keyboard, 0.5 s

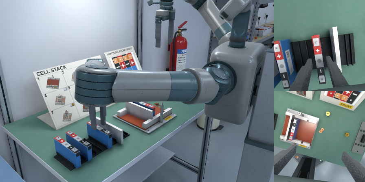R 145 282 1288, 0 100 0, 54 0 84, 128. L -162 564 932, 0 100 0, 67 0 74, 40. Base. Camera 1510, 0 40 92, 100 -1 0

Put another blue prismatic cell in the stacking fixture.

L> a1 f29
